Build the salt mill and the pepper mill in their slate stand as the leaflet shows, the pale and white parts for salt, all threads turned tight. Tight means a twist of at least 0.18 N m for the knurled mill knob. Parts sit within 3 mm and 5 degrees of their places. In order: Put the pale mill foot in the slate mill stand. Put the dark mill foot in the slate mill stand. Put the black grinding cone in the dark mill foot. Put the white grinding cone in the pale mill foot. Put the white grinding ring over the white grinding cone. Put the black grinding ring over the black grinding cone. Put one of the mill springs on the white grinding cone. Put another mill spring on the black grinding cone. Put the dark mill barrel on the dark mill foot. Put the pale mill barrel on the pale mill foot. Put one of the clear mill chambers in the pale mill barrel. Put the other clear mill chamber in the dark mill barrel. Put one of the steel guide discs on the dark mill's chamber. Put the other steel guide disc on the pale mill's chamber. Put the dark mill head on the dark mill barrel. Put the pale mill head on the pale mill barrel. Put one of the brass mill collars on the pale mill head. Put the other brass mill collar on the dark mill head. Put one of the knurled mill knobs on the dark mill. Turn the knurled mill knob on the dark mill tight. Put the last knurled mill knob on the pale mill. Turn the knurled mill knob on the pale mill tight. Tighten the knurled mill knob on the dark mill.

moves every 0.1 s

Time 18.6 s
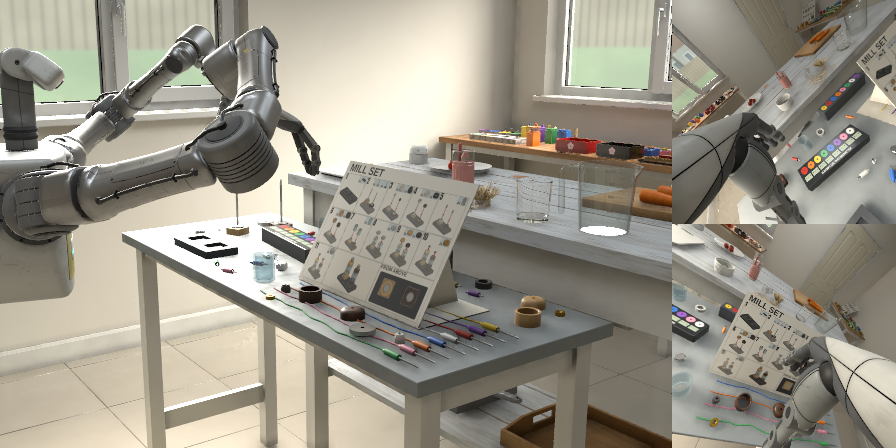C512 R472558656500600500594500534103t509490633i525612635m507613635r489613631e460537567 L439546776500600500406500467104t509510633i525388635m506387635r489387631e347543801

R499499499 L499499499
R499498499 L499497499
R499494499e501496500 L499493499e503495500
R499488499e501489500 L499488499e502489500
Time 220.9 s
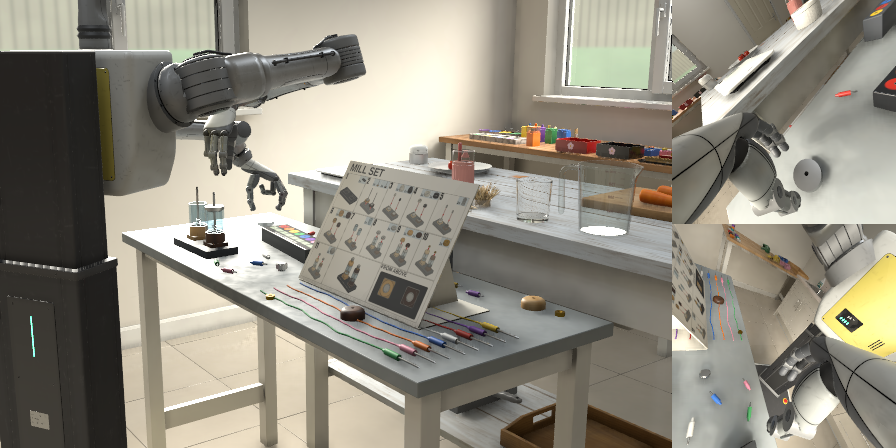C512 R432569741500600500481500402061t512512634i526589635m507589635r489543571e502504722 L447615851501600497402500481060t512487634i525411635m507411635r489457571e365544785

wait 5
L498498497
hold
hold
L499503492
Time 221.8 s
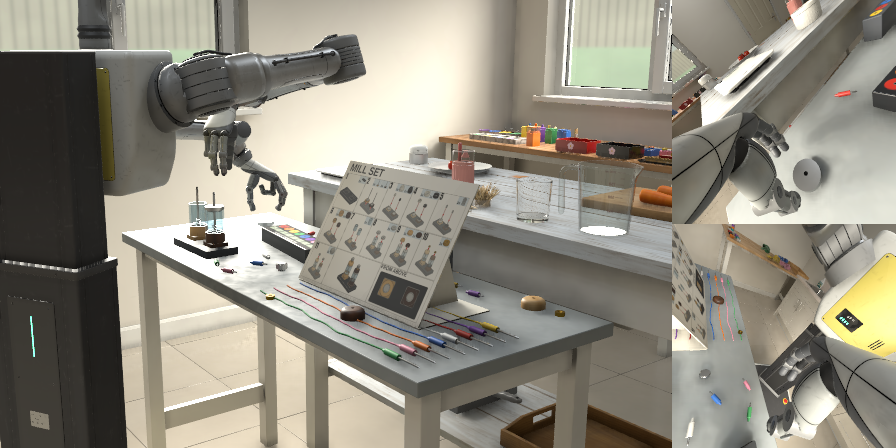C512 R432569741500600500481500402061t512512634i526589635m507589635r489543571e502504722 L447615851500600497402500481060t512487634i525411635m507411635r489457571e365544785

L499510487e493506501
L498515487
L498517491
L499516493
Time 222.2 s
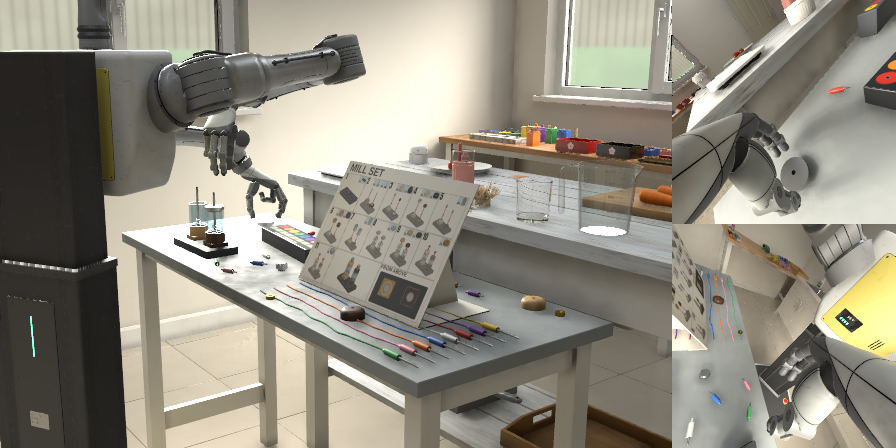C512 R432569741500600500481500402061t512512634i526589635m507589635r489543571e502504722 L447621847500600497402500481060t512487634i525411635m507411635r489457571e362548785

L499512496
R499499499 L498506497
hold
hold
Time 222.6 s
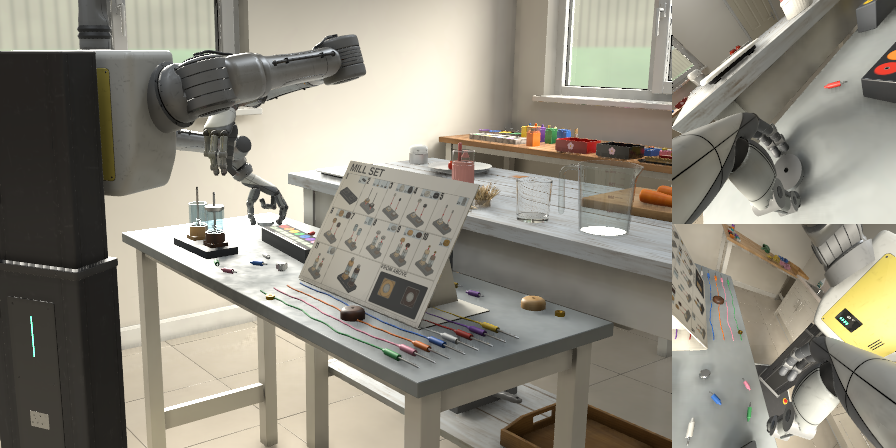C512 R432569741500600500481500402061t512512634i526589635m507589635r489543571e501504722 L447625847501600497402500481060t512487634i525411635m506411635r489457571e365549783

Lt500498500i500502500m500501500
Lt501495500i500505500m500505500
Lt501491500i500508500m500509500
Lt501496500i500505500m500510500
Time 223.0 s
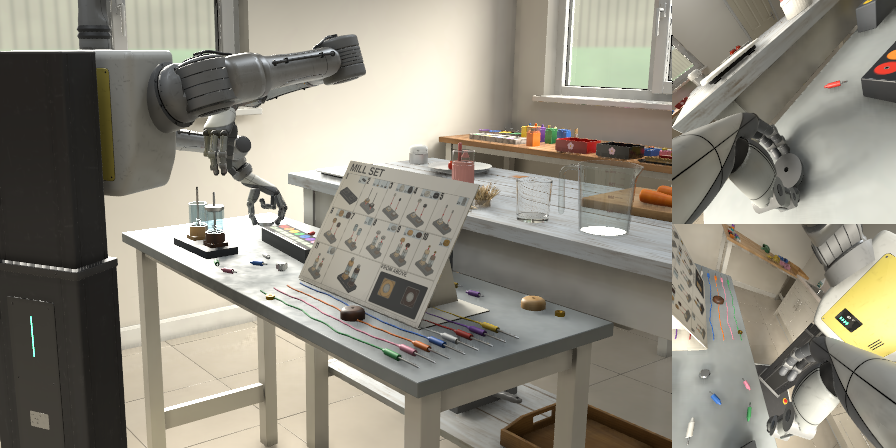C512 R432569741500600500481500402061t512512634i526589635m507589635r489543571e501504722 L447625847501600497402500481048t513481634i525417635m507417635r489457571e365549783

Lt501497500i500505500m500504500
Lt500502500i500505500m500499500
Lt501487498i500506499m500505499r500500499
Lt502471493i499511497m500513496r500500497
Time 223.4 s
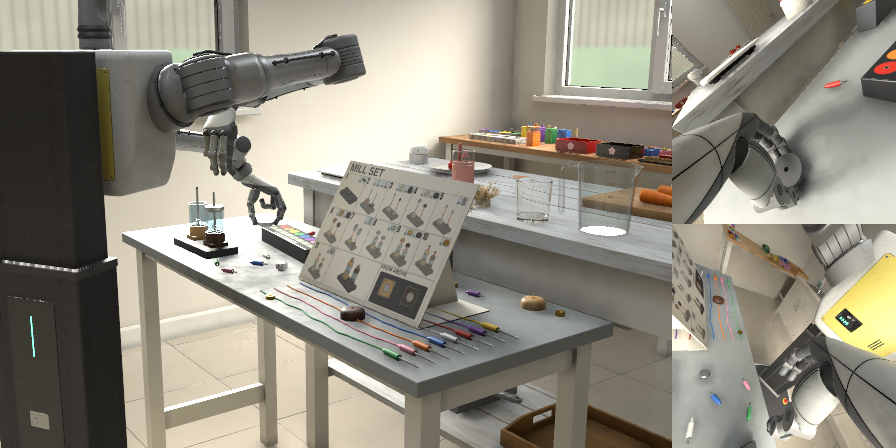C512 R432569741500600500481500402061t512512634i526589635m507589635r489543571e501504722 L447625847501600497402500481045t513481634i525420635m506419635r489457571e365549783

Lt504461488i498517496m500518494
Lt503465489r500500497
Lt503466490i498518496m500518495r500500497
Lt502470491i498517496m500517495r500500497
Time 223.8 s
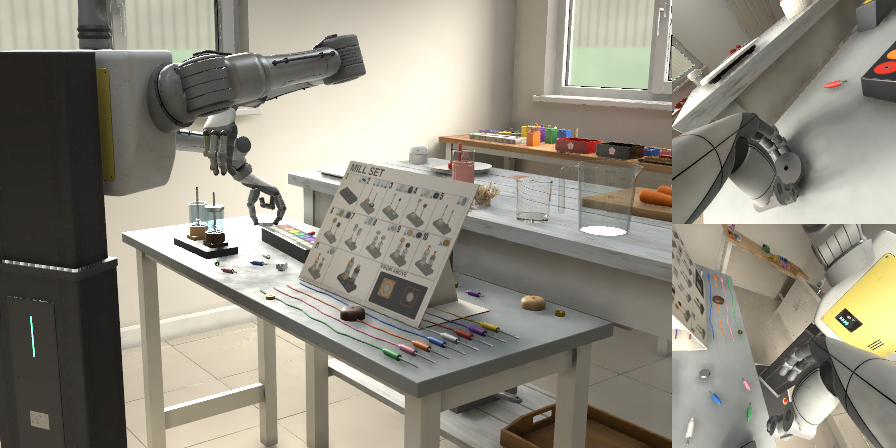C512 R432569741500600500481500402061t512512634i526589635m507589635r489543571e501504722 L447625847501600497402500481041t514478634i526421635m507420635r489456567e365549783

Lt502473493i498514497m500514496r500500497
Lt502477495i498511498m500512497r500499497
Lt501481496i498510499m500510498r500499497
L498493497t501484497i499508499m500508498r500499497
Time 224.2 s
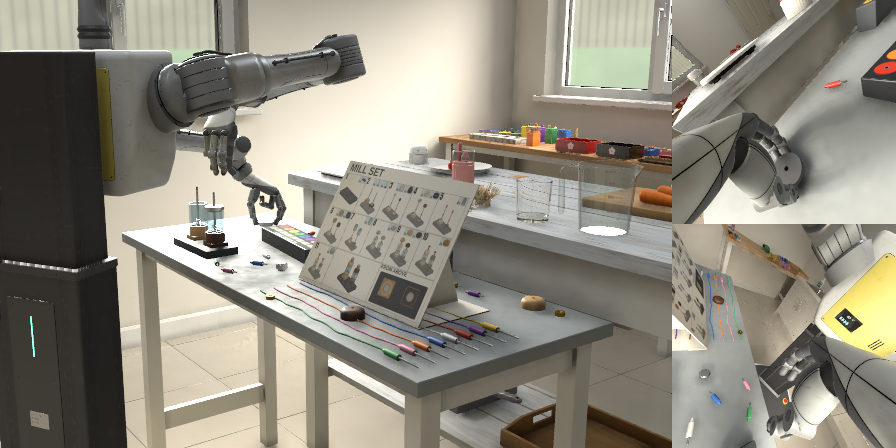C512 R432568741500600500481500402061t512512634i526589635m507589635r489543571e501504722 L447625847501600497402500481042t514479634i526421635m507420635r489456563e365549783

L498484497t501485497
L497474494500503500500t501486498i499507499m500507499r500499498
L493466487500509500500t501485497m500507498r500498499
L487463479500512500500t501484497m500508498
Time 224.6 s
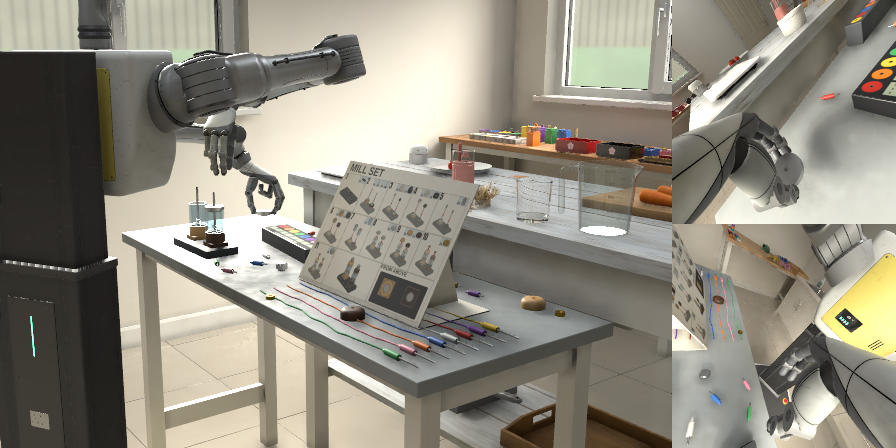C512 R432569741500600500481500402061t512512634i526589635m507589635r489543571e501504722 L445614844500600497401500489043t514479634i526420636m507420635r489454560e356547788

L482464471500513500500t501484497e460487514
L478466466499513500500t501483497i498508498e459487512
L477468464499513500500t501483497m500509498e462488509
L476470465499512500500t501483497e464490506
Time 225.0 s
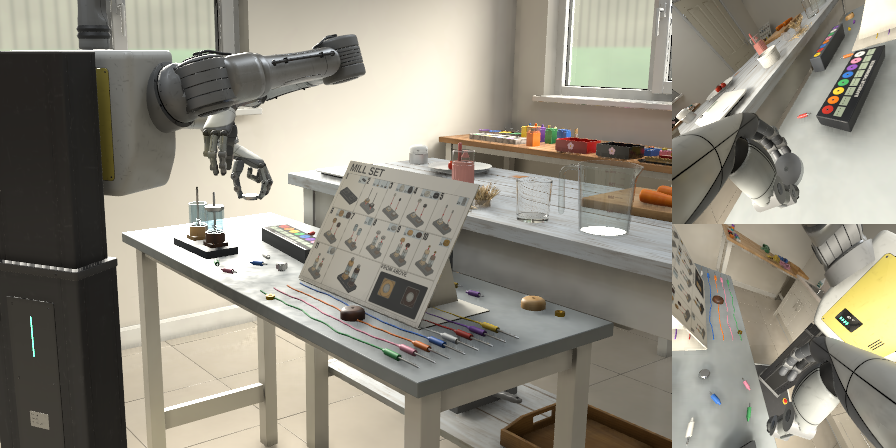C512 R432568741500600500481500402061t512512634i526589635m507589635r489543571e502504722 L437600830499600498400500507042t514479634i526420635m507420635r489453560e337541793

L474470465499511500500t502482496i499509498e465490504
L473472465498510500500t502481496m500509497e468489503
L473473464498510500500t502481496e469489501
L473475462499509500500t502481496m500510497e470489500
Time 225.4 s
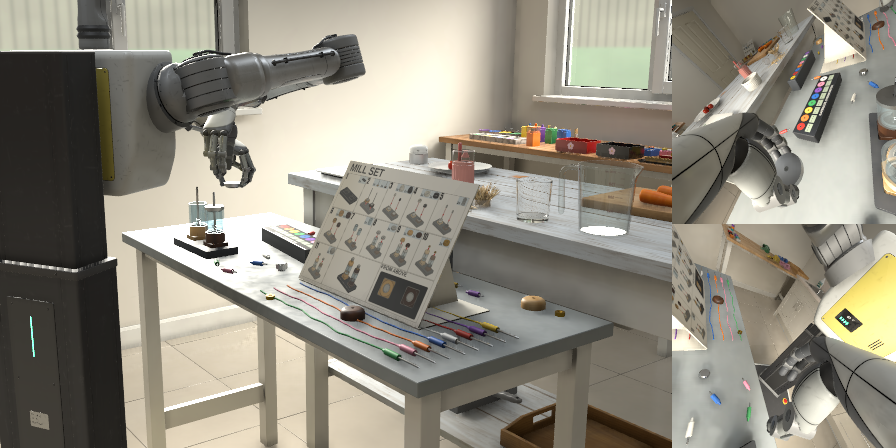C512 R432568741500600500481500402061t512512634i526589635m507589635r489543571e502504722 L427590818500600498402500519042t514479634i526421635m507421635r489453560e321536795

L473477461499509500500t502480496e471489499
L474479461499508501500t502480496
L474480461499508501500t502480496
L477485464498508500500t502480496
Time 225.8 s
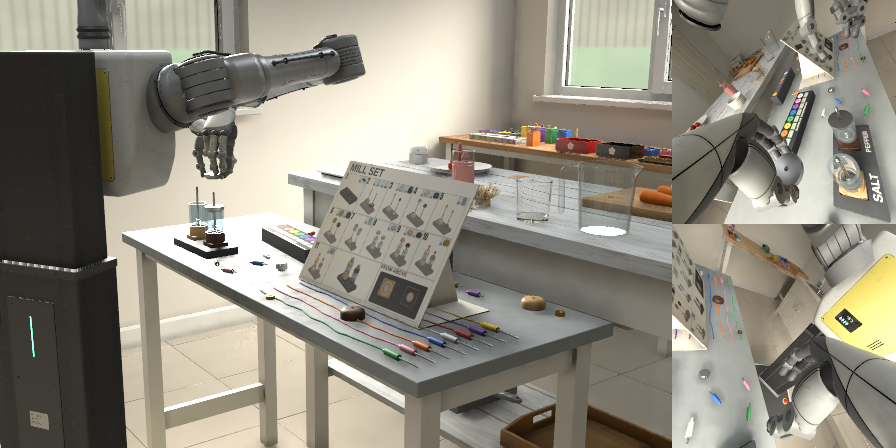C512 R432568741500600500481500402061t512512634i526589635m507589635r489543571e501504722 L414581800499600499405500532042t514479634i526421635m507421635r489453560e307531794

L482492471498508500500t502480496
L489497481499506500500t502480496
L495499489t502480496
L498500495499501501500t502480496
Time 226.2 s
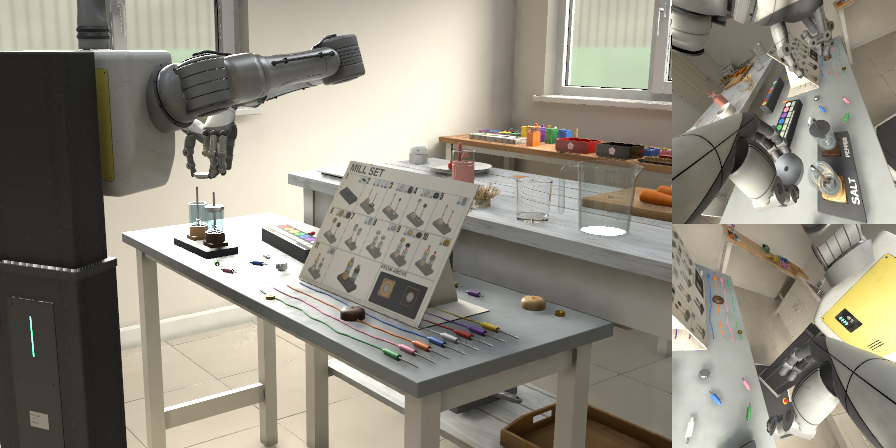C512 R432568741500600500481500402061t512512634i526589635m507589635r489543571e501504722 L410580793499600498408500538042t514479634i526421635m507421635r489453560e302531792

Lt502480496
Lt502480496
Lt502480496
Lt502480496
Lt502480496
Lt502480496
Lt502480496
Lt502480496
Lt502480496
Lt502480496
L501499498t502480496
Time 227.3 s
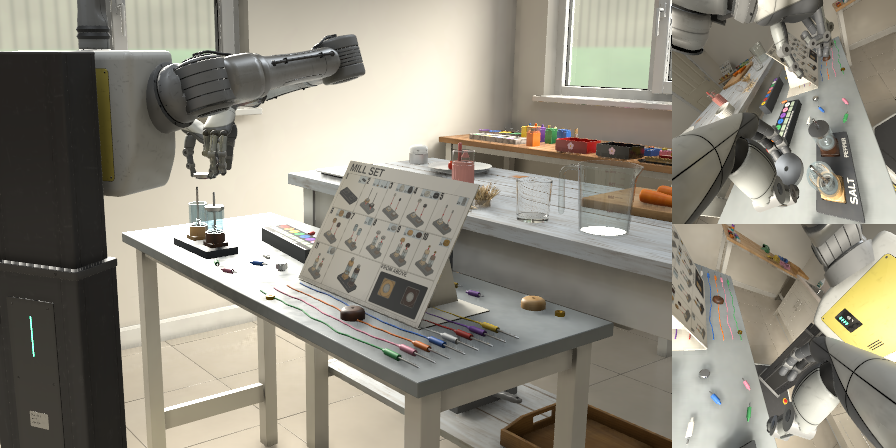C512 R432568741500600500481500402061t512512634i526589635m507589635r489543571e501504722 L410580793498600497408500539042t514479634i526421635m507421635r489453560e302530792

hold
L501499498
hold
hold
L496500490
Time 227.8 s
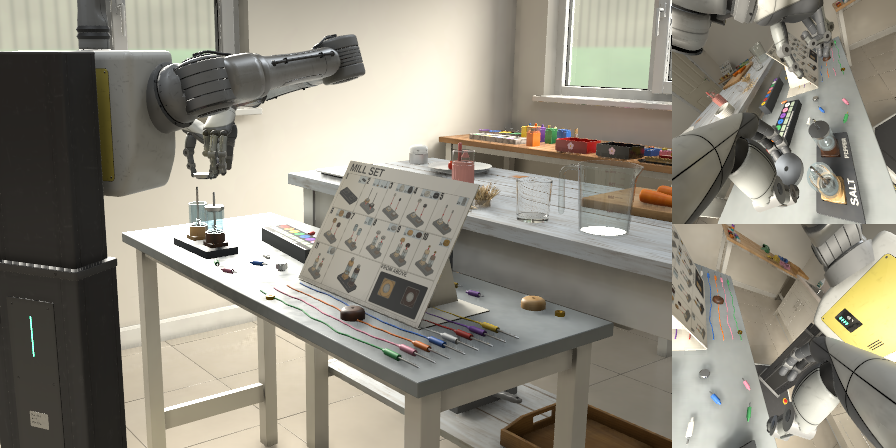C512 R432568741500600500481500402061t512512634i526589635m507589635r489543571e501504722 L410580793498600497408500539042t514479634i526421635m507421635r489453560e303531792

L492501483
L491505482
L494509486
L497511492
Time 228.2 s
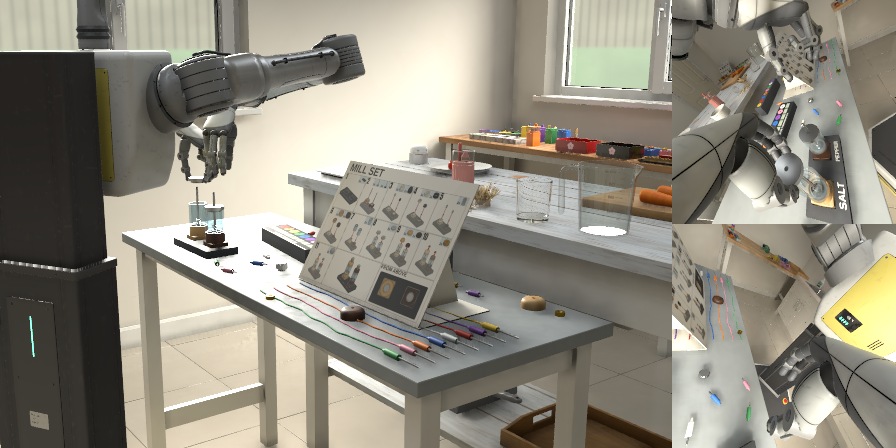C512 R432568741500600500481500402061t512512634i526589635m507589635r489543571e501504722 L407582787499600497408500538042t514479634i526421635m507421635r489453560e299532791

L499511497
L500512499
L500515498
L500520498
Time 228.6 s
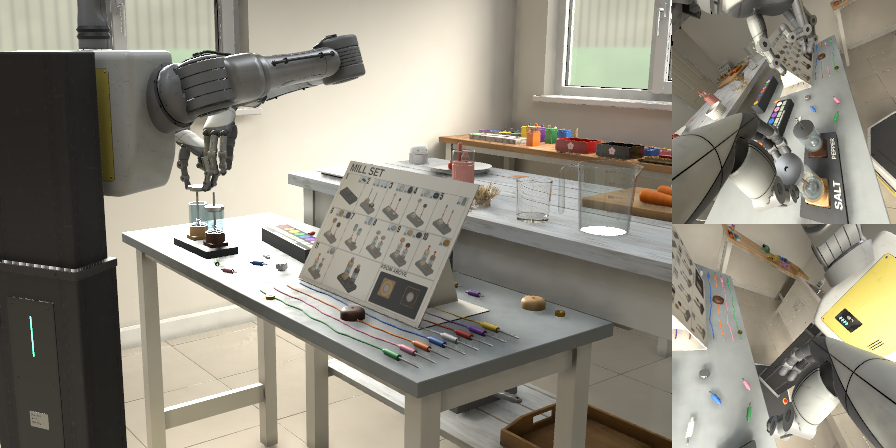C512 R432569741500600500481500402061t512512634i526589635m507589635r489543571e501504722 L407588786498600497408500539042t514479634i526421635m507421635r489453560e299535790

L500523499e502512498
L500520499e503508499
L500513498e502507499
L500506498
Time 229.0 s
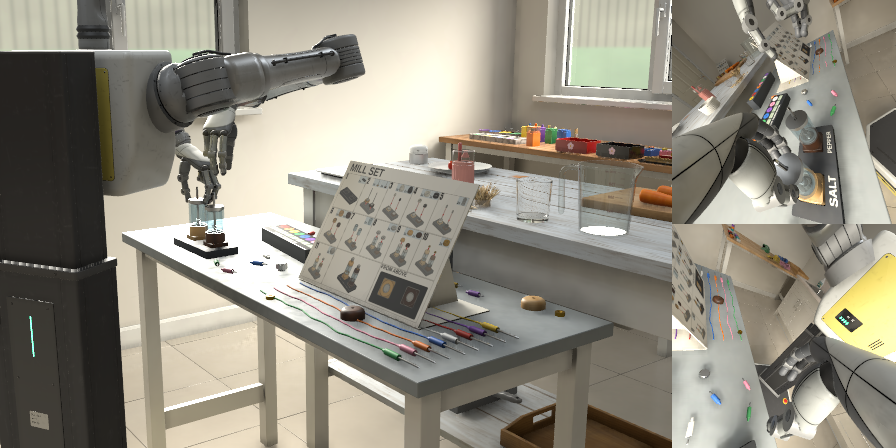C512 R432569741500600500481500402061t512512634i526589635m507589635r489543571e501504722 L407597786498600497408500539042t514479634i526421635m507421635r489453560e299539790

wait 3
Lt501490499i499505500m500505499
Lt500499500i500500501m500501500
Lt500501500i500499500m500499500
hold
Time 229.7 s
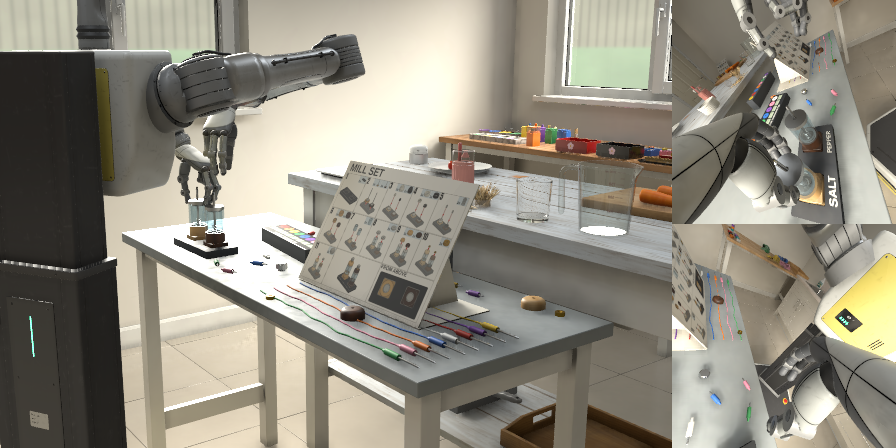C512 R432568741500600500481500402061t512512634i526589635m507589635r489543571e501504722 L407597786498600497408500539045t513481634i526420636m507420635r489453560e299540790

Li500499499m500499500
Lt500501500i500499500m500499500
Lt499504500i500495500m500495500
Lt499508500i500492500m500491500r500502505
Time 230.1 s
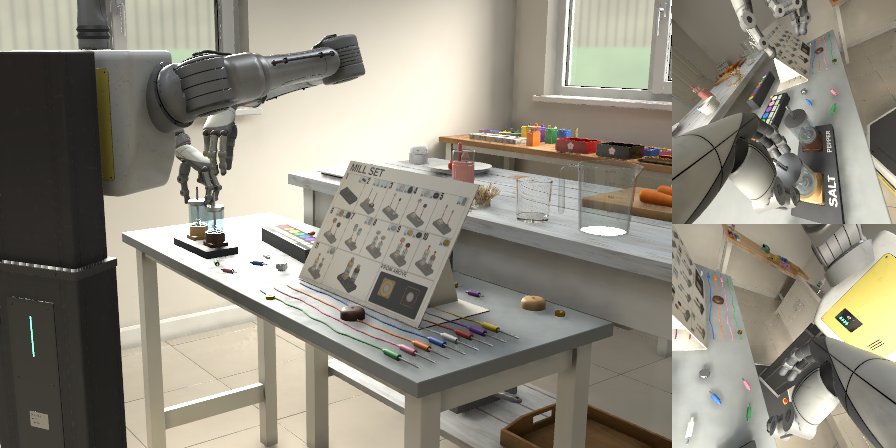C512 R432569741500600500481500402061t512512634i526589635m507589635r489543571e501504722 L407597786498600497408500539049t513483634i526417635m507417635r489453560e299540790

Lt499505500m500493500r500503507
Lm500497500r500503507
Li499499500r500501505
Lr500500504
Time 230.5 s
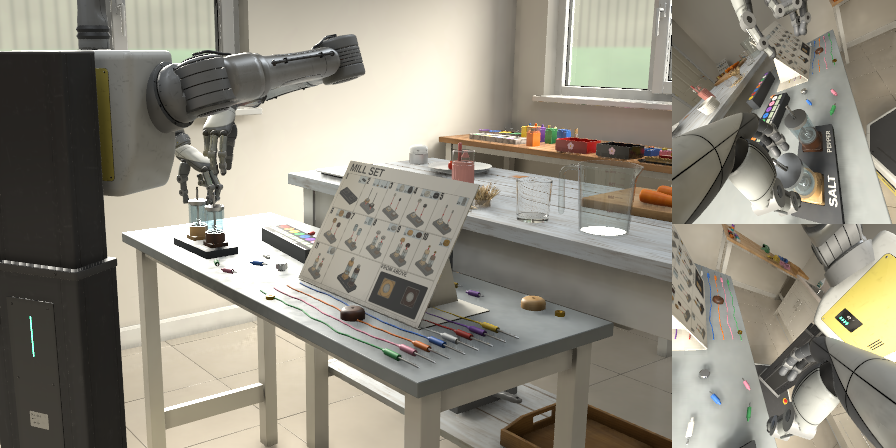C512 R432568741500600500481500402061t512512634i526589635m507589635r489543571e501504722 L407597786498600497408500539061t512488634i526411635m507411635r489457569e299540790

R504500494500499500500 L501493502
R510501486500498500500 L503483506
R519504475500497500500e517498482 L504474512500498500500
R526509465500497500500 L503471518500494500500
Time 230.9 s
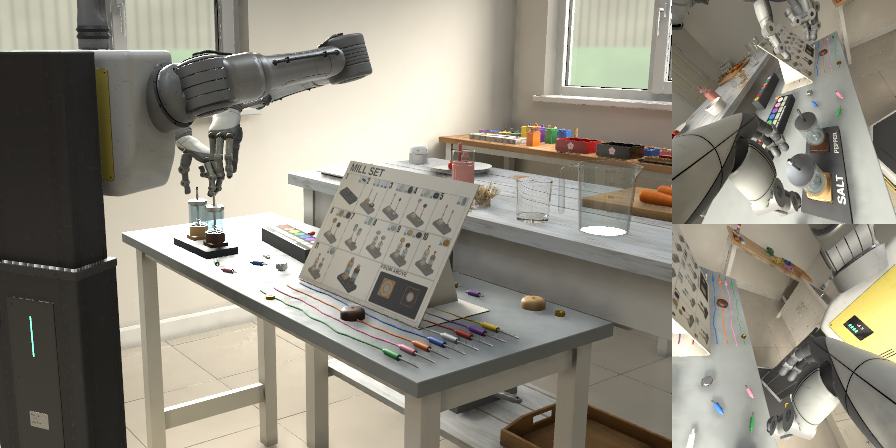C512 R437570734500600500484500401061t512512634i526589635m507589635r489543571e505504718 L408590790499600497407500537061t512488634i525411635m507411635r489456571e300536791

R530514460500497500500 L498471526500490500500
R532516459500497500500 L490473537501488500500
R532517459499497500500 L484477544501487500500
R532518459499497500500 L482481548500487500500
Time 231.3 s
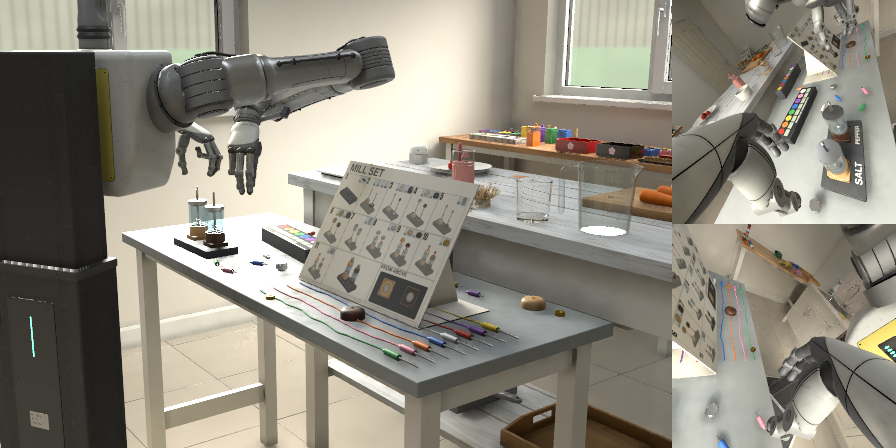C512 R449576719500600501488501401061t512512634i526589635m507589635r489543571e517506703 L405580804499600497402500522061t512488634i525411635m507411635r489456571e296530791

R532519460499497500500 L482485549500487500500
R532519460500497499500e519503459 L482488550500486500500
R533518460500497499500e517499457 L481491549501486500500
R533518461499497500500 L479492549501486500500
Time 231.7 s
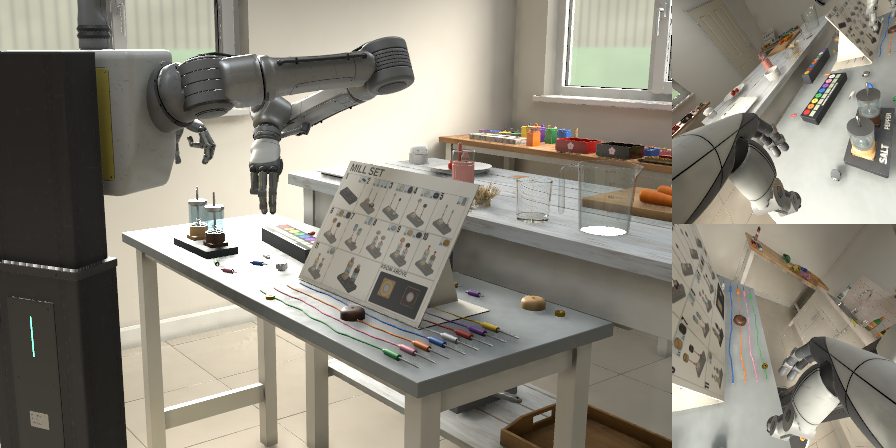C512 R464585701500600501493501400061t512512634i526589635m507589635r489543571e526507684 L396575828500600496400500500061t512488634i525411635m507411635r489456571e294526790

R534518461499497500500 L480493542501487501500
R534519461499497499500 L484496532501489501500
R535518461500497499500 L490497519501492500500
R534518461500496499500 L496498507501496500500
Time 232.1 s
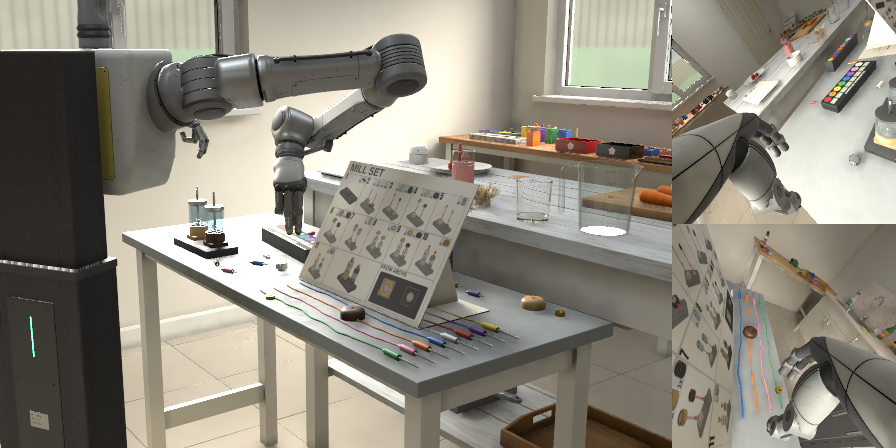C512 R479593685499600501497501400061t512512634i526589635m507589635r489543571e530506662 L390573840501600496401500485061t512488634i525411635m507411635r489456571e293525790

R533518460499496499500
R532518460499496499500
R530517458500495499500 L499500499
R527516456500495499500
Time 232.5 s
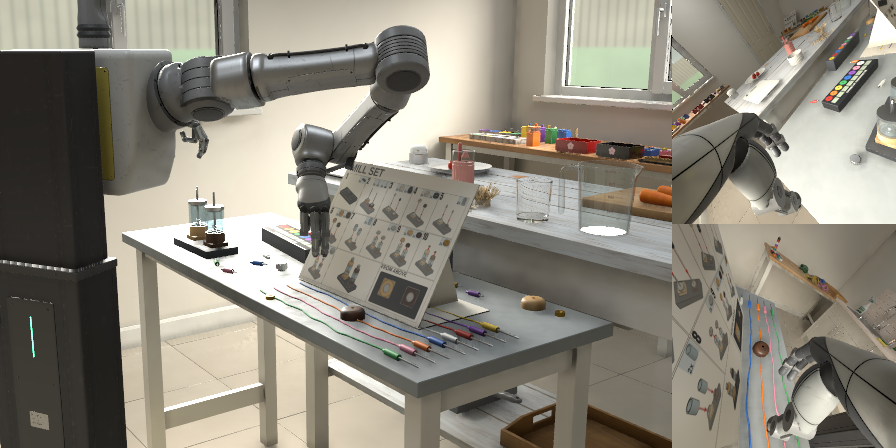C512 R490600670500600501503501400061t512512634i526589635m507589635r489543571e530503642 L390573840500600497401500485061t512488634i525411635m507411635r489456571e293525790

R523516454500494499500
R521515452499494499500
R518515451499494500500
R516516451500494500500
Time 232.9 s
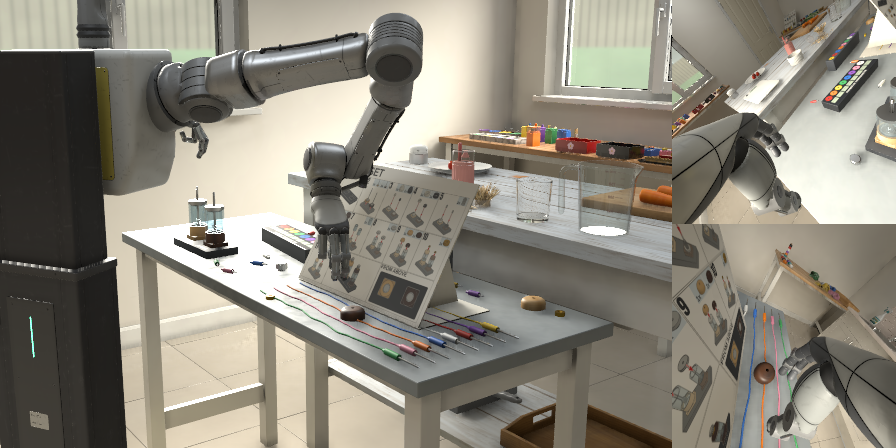C512 R500607650499600500511500401061t512512634i526589635m507589635r489543571e525498625 L390573840500600497401500485061t512488634i525411635m507411635r489456571e293525790

R512515457500493499500
R508514467500493499500
R504511479499494500500
R502506489
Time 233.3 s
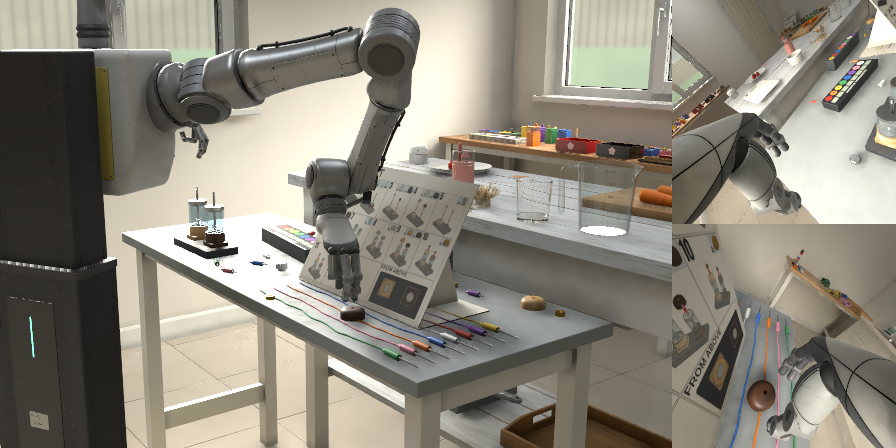C512 R504614635499600500522500402061t512512634i526589635m507589635r489543571e523496619 L390573840500600497401500485061t512488634i525411635m507411635r489456571e293525790

R501502496500499499500
R500500498
hold
hold
hold
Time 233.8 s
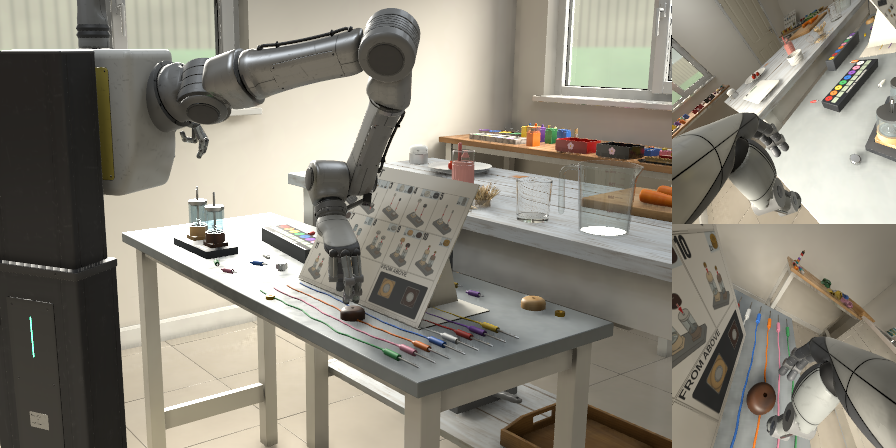C512 R504614634500600500522500402061t512512634i526589635m507589635r489543571e523496618 L390573840500600497401500485061t512488634i525411635m507411635r489456571e293525790

hold
hold
hold
L498499500
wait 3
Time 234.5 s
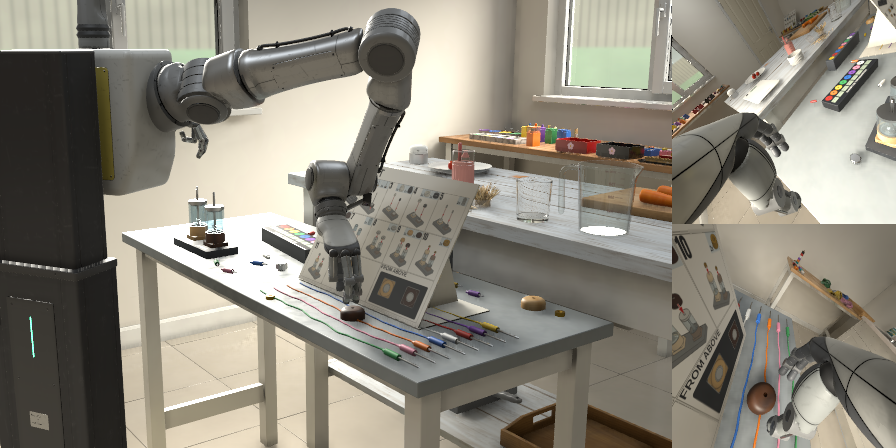C512 R504614634500600500522500402061t512512634i526589635m507589635r489543571e523496619 L390573840500600497401500485061t512488634i525411635m507411635r489456571e293525790

R503506500
R508512501
R508517501
R505519500
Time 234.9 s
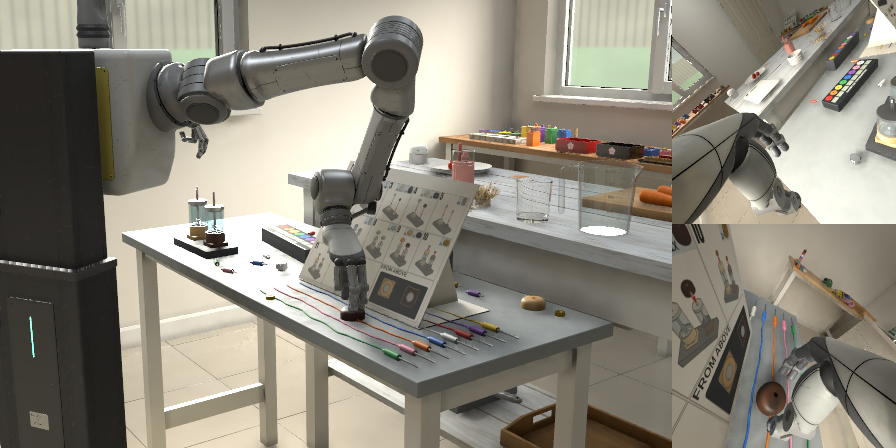C512 R507620635500600500522500402061t512512634i526589635m507589635r489543571e524499621 L390573840500600497401500485061t512488634i525411635m507411635r489456571e293525790

R502517499
R500512499e505509513
R498506500 Le503497502
R499501500
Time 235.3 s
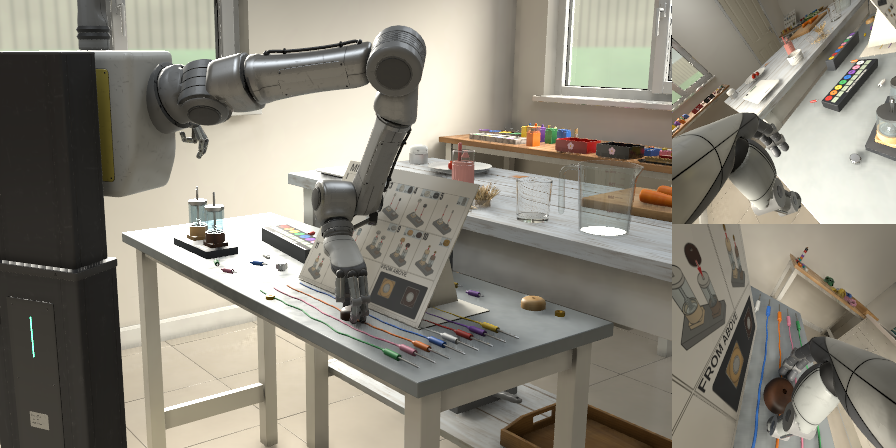C512 R507625635500600500522500402061t512512634i526589635m507590635r489543571e526503626 L390573840500600497401500485061t512488634i525411635m507411635r489456571e293524790

hold
Rt500502500i500498500m500498500
Rt501505500i500495500m500495500
Rt501508500i500492500m500492500
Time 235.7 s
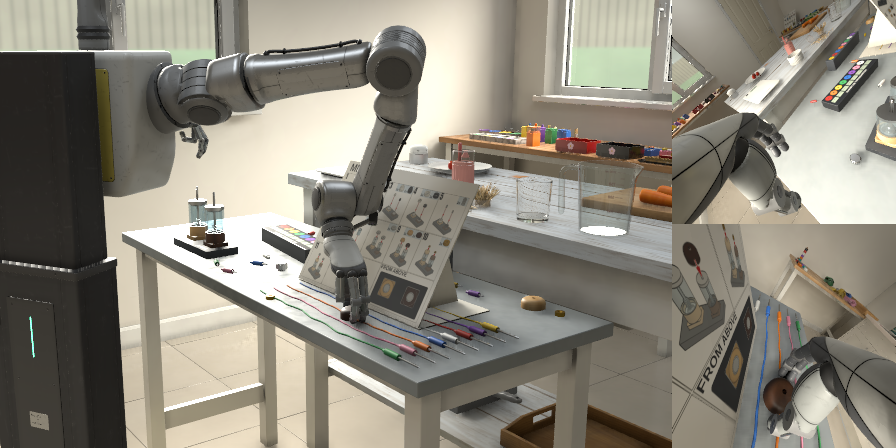C512 R507625635500600500522500402054t513515634i526585635m507586635r489543571e526503626 L390573840500600497401500485061t512488634i525411635m507411635r489456571e293524790

Rt502510500i500495500m500490500
Rt501504500i500495500m500495500
Rt500499500i500499500m499500500
Rt501513497i499493499m499493498r500500499
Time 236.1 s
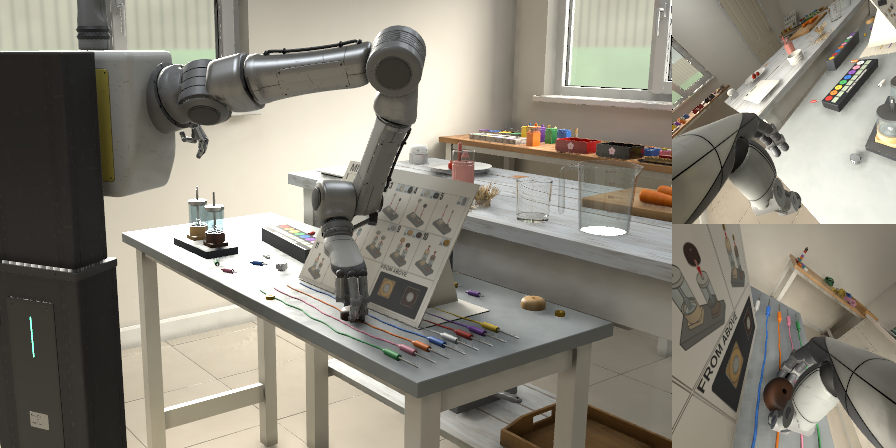C512 R507625635500600500522500402046t513519634i526581635m507581635r489543571e526503626 L390573840500600497401500485061t512488634i525411635m507411635r489456571e293524790

Rt502529493i498487498m499487496r500500497
Rt503537488i498482496m500482494r500500497
Rt503533490i498483496m500483495r500500497
Rt502531491i498482496m500482495r500500497
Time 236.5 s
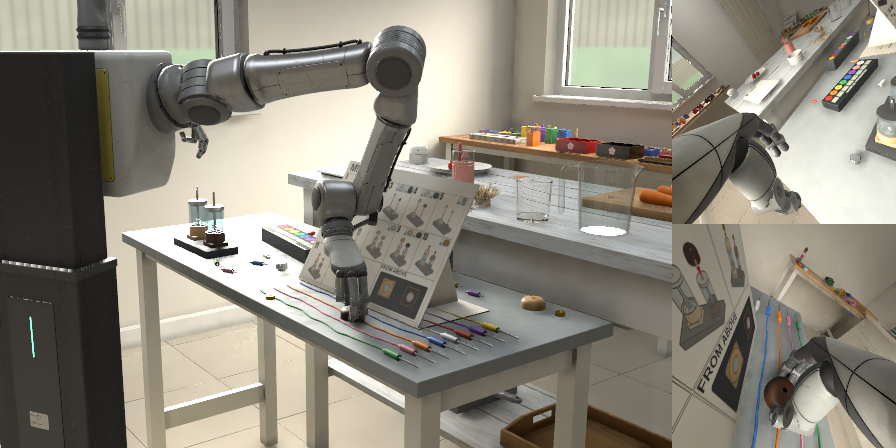C512 R507625635500600500522500402041t514523634i526580635m506581635r489544567e526503626 L390573840500600497401500485061t512488634i525411635m507411635r489456571e293524790

Rt502528492i498484496m500483495r500500497
Rt501525494i499486497m500486496r500500497
R499498500t501519496i499490498m500490497r500501497
R499489500t500516497i499491499m500491498r500501497
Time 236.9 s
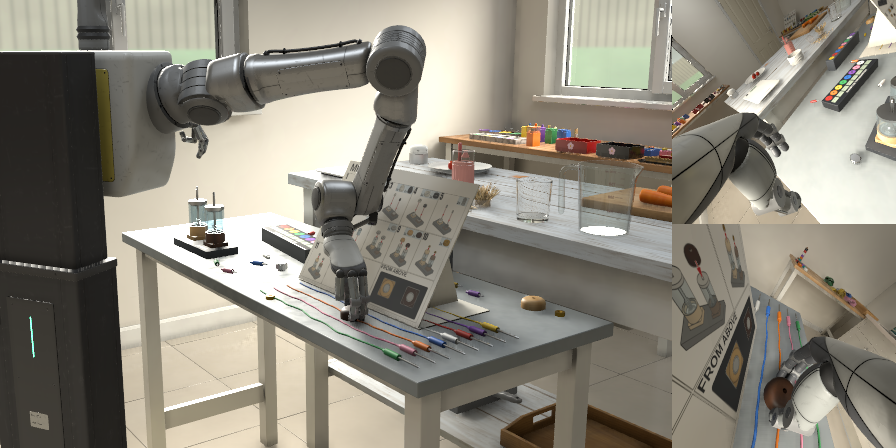C512 R507624635500600500522500402042t514521634i526579635m507580635r489544563e526503626 L390573840500600497401500485061t512488634i525411635m507411635r489456571e293524790

R498479502t500515497i499493499m500492498
R491476512500504500500t500514498r500501498
R484478524500507500500t500514498
R477481536500508500500t500515497r500502499
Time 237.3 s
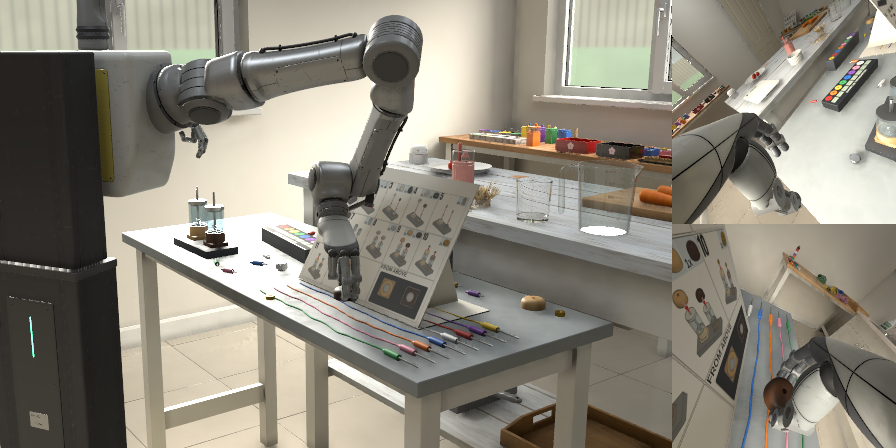C512 R504616640500600500517500401043t514521634i526579635m507580635r489545561e525499623 L390573840500600497401500485061t512488634i525411635m507411635r489456571e293524790

R473482543500507500500t500516497
R471483545500507500500t500516497
R470483545500506501500t500517497i499492499m500491498
R470484545500506501500t500518497
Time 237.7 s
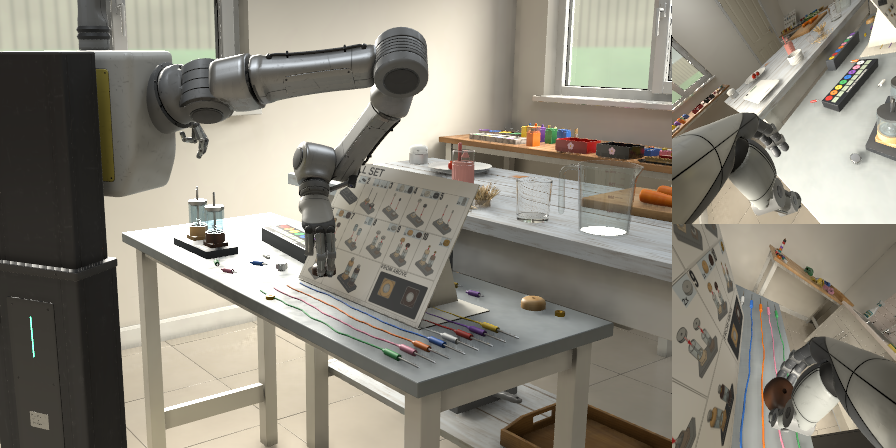C512 R491608661500600500506500400042t514521634i526579636m507580635r489547560e529504636 L390573840500600497401500485061t512488634i525411635m507411635r489456571e293524790

R470484545500506500500t500518496e507513550
R470485545501506500500t500517496e503511553
R469485546501505500500t500515497
R469485545501505501500t500515497i498493498
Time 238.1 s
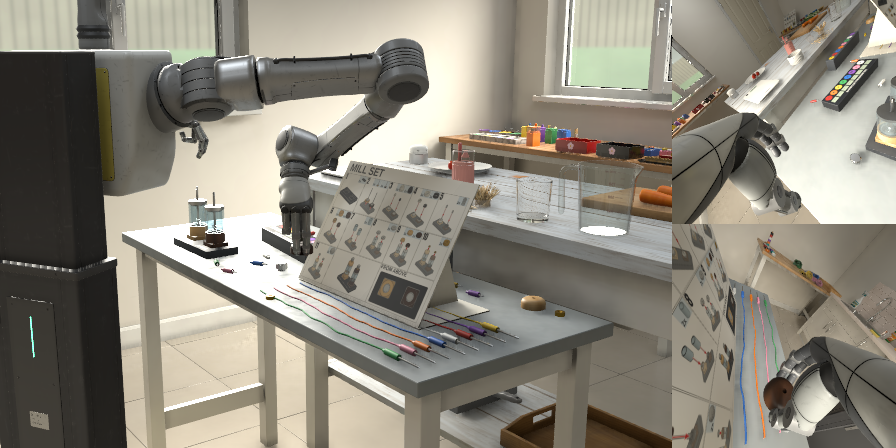C512 R479601680500600500498500400042t514521634i526579636m507580635r489547560e531509657 L390573841500600497401500485061t512488634i525411635m507411635r489456571e293524790

R469484544500505501500t500515497
R469485543500506500500t500515497
R468485544501506500500t500518496i499491498
R468485544501505501500t500520496m500490497
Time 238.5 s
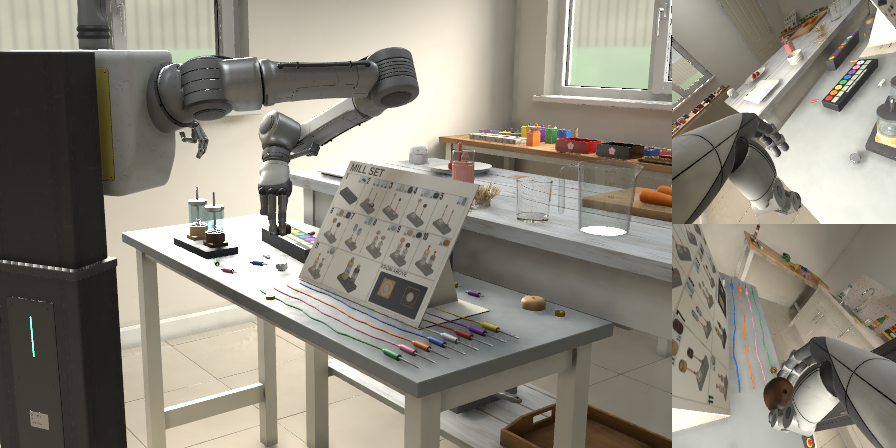C512 R466595699500600500490500401042t514521634i526579635m507580635r489547560e528513678 L390573841500600497401500485061t512488634i525411635m507411635r489456571e293524790

R468485544501505501500t500521496i499490499m500489497e484502547
R468486543501506500500t500521496e482499546
R468486543501506500500t500521496i499490498
R468487543501506501500t500519496i499491498m499490497
